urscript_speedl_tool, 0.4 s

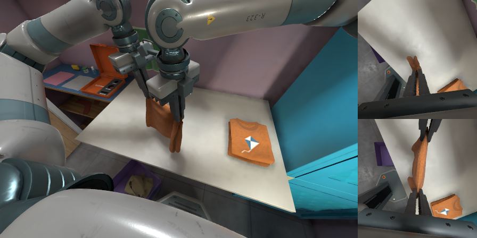R -1 302 261, 6 100 6, 71 -8 70, 8. L -121 302 381, 13 99 -1, 71 -9 70, 7. Base. Head 18 50. Camera 569, 0 77 64, 100 0 0

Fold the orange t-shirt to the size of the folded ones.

speedl(in_tool([0.043, -0.074, 0.002, 0.10, 0.00, 0.03]), a=5) # right
rq_move(242) # right
speedl(in_tool([0.043, -0.070, -0.002, 0.11, -0.01, 0.01]), a=5) # left
rq_move(244) # left
set_base([0.000, 0.000, 0.000])
set_head([0.00, 0.00])
